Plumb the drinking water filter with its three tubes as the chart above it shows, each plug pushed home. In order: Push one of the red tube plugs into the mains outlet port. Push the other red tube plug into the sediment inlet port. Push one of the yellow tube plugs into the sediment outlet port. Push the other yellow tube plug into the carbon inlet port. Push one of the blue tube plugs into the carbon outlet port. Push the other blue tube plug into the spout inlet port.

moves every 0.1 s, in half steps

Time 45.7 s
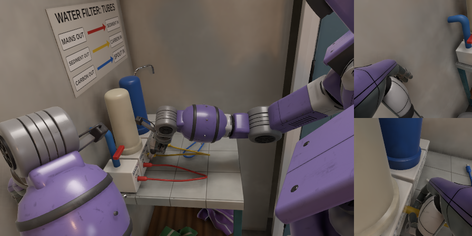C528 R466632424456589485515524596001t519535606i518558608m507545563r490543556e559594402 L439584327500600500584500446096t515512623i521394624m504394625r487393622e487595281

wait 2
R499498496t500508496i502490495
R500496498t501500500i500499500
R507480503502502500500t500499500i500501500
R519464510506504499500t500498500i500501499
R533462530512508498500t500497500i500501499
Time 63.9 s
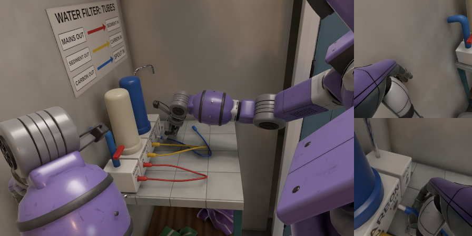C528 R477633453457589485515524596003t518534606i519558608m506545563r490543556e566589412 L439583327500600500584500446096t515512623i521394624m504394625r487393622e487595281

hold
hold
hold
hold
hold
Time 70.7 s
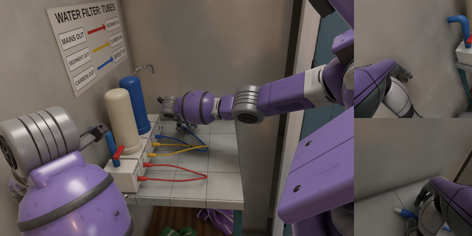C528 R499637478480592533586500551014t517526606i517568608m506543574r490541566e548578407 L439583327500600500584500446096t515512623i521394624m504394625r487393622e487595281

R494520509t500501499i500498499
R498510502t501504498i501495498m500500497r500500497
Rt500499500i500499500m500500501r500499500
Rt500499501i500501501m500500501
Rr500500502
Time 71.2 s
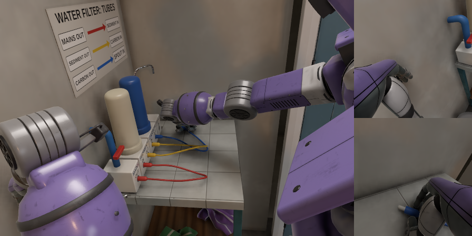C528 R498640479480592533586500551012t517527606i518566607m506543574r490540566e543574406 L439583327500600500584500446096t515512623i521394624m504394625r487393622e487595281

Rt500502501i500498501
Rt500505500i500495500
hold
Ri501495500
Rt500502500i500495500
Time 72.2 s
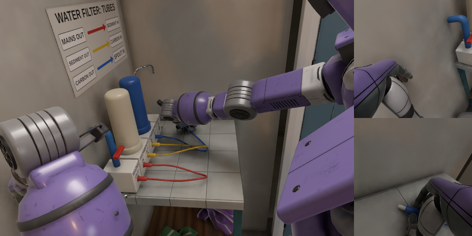C528 R498640479480592533586500551002t518533605i518558607m506543572r490540564e543574406 L439583327500600500584500446096t515512623i521394624m504394625r487393622e487595281

R498498500t501508497i502491496m500500497r500500497
R498488500500494502500m500500497r500500497
R500476498500486502500m500500497r500500497
R503474495498476502500m500500497r500500497
R498474492497470505500
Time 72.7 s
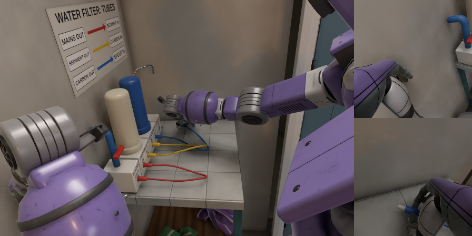C528 R498635478474592530578502562002t518534606i519558607m506543567r490540559e553582409 L439583327500600500584500446096t515512623i521394624m504394625r487393622e487595281

R498480488497466505500m500500497r500501497e567530525
R495484487497466503500e558520522
R491488486497464503500e548516516
R488492484497466505500m500501498r500501499e541512512
R485496485497466505500
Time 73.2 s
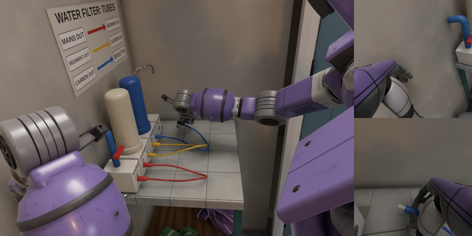C528 R495631473464591517555506584002t518534606i519558607m506544563r490542556e568587414 L439583327500600500584500446096t515512623i521394624m504394625r487393622e487595281

R483502485495466503500
R479504488495466503500
R476506491497466503500
R470506492497466503500
R468506495495468503500
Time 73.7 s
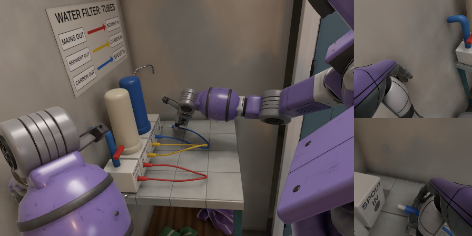C528 R488633470458591501525510596002t518534606i519558607m506544563r490542556e572588416 L439583327500600500584500446096t515512623i521394624m504394625r487393622e487595281

R469506500496476501500
R470506502498486500500
R472502502
R480500502500498500500
R486500503
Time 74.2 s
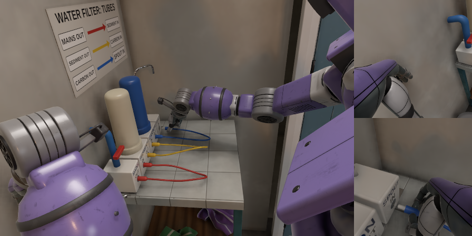C528 R481633470459591495515512598002t518534606i519558607m506544563r490542556e566585415 L439583327500600500584500446096t515512623i521394624m504394625r487393622e487595281

R490500502
R494500501500500502500
hold
hold
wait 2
R498498500
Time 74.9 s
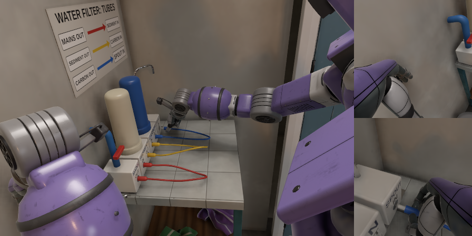C528 R480633471458591496515512598002t518534606i519558607m506544563r490542556e565585415 L439583327500600500584500446096t515512623i521394624m504394625r487393622e487595281

R494496501
R492496500
R494500499
R494500501
R494498501
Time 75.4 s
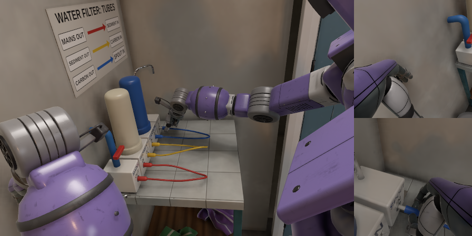C528 R478633471458591495515512598002t518534606i519558607m506544563r490542556e563584414 L439583327500600500584500446096t515512623i521394624m504394625r487393622e487595281

R494498501
R494496499
R492496500
R492496500
R492498500
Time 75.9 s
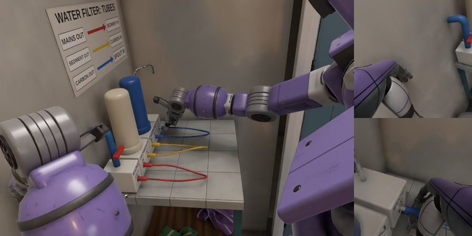C528 R477632471458591496516512598002t518534606i519558607m506544563r490542556e561583414 L439583327500600500584500446096t515512623i521394624m504394625r487393622e487595281

hold
hold
hold
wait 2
R497500497t502512494i502487493r500501500
Rt503515492i503484491m500501500
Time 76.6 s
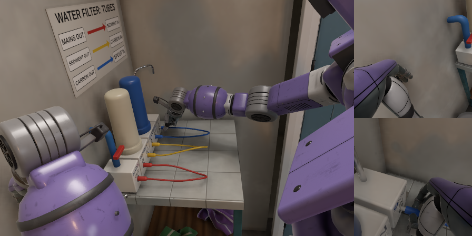C528 R477632471458591496515512598002t517534606i519558607m506544563r490542556e561583414 L439583327500600500584500446096t515512623i521394624m504394625r487393622e487595281

R493500497t502516491i503483490
R489500496t502517491
R483498497
R481498498
R481496496
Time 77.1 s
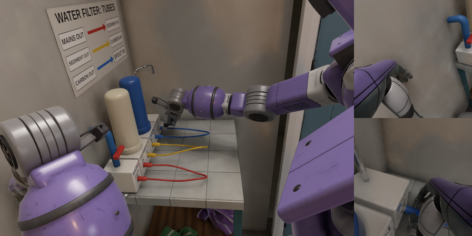C528 R475633471458591496516512598002t517535605i519558608m506545563r490543556e559582413 L439583327500600500584500446096t515512623i521394624m504394625r487393622e487595281

R477496497
R475498497
R476496495
R480496494
R483496496
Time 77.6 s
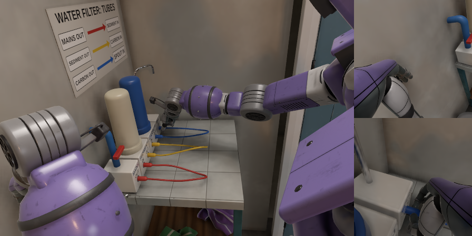C528 R474633471459591496517512598002t516535605i519558608m506545563r490543556e556581413 L439583327500600500584500446096t515512623i521394624m504394625r487393622e487595281

R495498495
R505498493
R505500493
R503500495
hold
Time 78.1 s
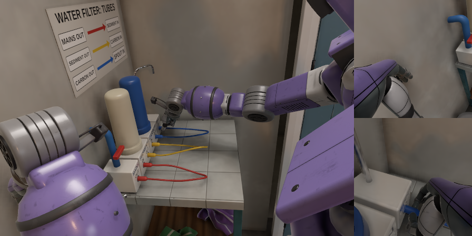C528 R474632471458591496515512598002t518535606i519558608m506545563r490543556e558582413 L439584327500600500584500446096t515512623i521394624m504394625r487393622e487595281

hold
R497500497t501512494i502486492
R497496497t500504498i500495498
R505480493t500499500i501500500
R516460488i501501500e531500520
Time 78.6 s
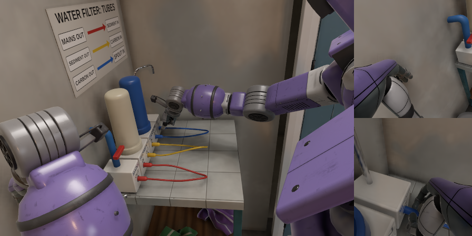C528 R475630471458591496515512598003t518535606i519561610m506545563r490543556e559582414 L439584327500600500584500446096t515512623i521394624m504394625r487393622e487595281

R528442480t501497501i501501499e547502527
R539434473t500495500i500504499m500499502r500499501e554506523
R550432467t499491501i498509499m500499505r500499505e558508522
R555430462t498487500i498513499m500500506r500499505
R560432455t498489501i498511500m500500506r500499505
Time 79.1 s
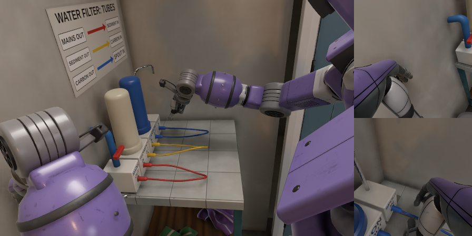C528 R487611462457590496515511598020t517523606i517572608m506545568r490542561e574584420 L439584327500600500584500446096t515512623i521394624m504394625r487393622e487595281

R559432453t499493500i499507500m500500505r500499505
R558440455m500499505r500499504
R556446457
R551454461e536490515
R542462467
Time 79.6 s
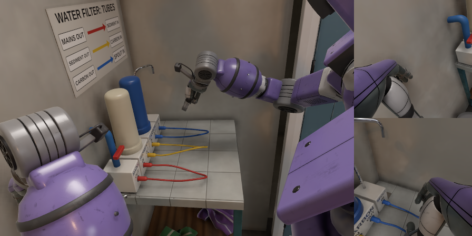C528 R501597450457590496515511598027t517518607i517576608m506543574r490541565e586583423 L439584327500600500584500446096t515512623i521394624m504394625r487393622e487595281

R524478480r500500501
hold
hold
R500500500
hold
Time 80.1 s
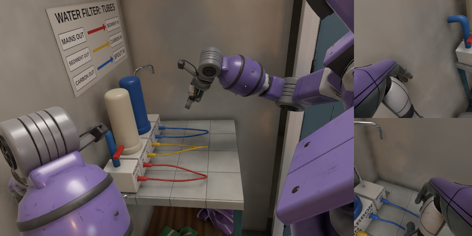C528 R503595448458591496515512598027t517518607i517576608m506543574r490541566e588582424 L439583327500600500584500446096t515512623i521394624m504394625r487393622e487595281

hold
hold
hold
hold
hold
